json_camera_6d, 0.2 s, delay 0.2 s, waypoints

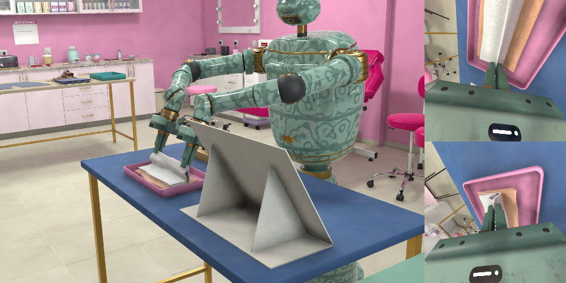R -199 33 1733, -31 95 -2, 79 27 55, 4. L -88 77 1559, -33 94 -1, 78 27 57, 4. Base. Camera 527, -3 -97 -24
{"right": {"position": [-0.199, 0.033, 1.733], "rotation": [-0.532, -0.154, 0.833, 0.788, 0.270, 0.553], "gripper": 0.004}, "left": {"position": [-0.088, 0.077, 1.559], "rotation": [-0.538, -0.179, 0.824, 0.777, 0.274, 0.567], "gripper": 0.004}, "base": [0.000, 0.000, 0.000]}

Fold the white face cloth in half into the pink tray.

{"right": {"position": [-0.162, 0.061, 1.764], "rotation": [-0.523, -0.156, 0.838, 0.793, 0.271, 0.545], "gripper": 0.002}, "left": {"position": [-0.050, 0.105, 1.589], "rotation": [-0.541, -0.177, 0.822, 0.779, 0.264, 0.569], "gripper": 0.000}, "base": [0.000, 0.000, -0.001]}
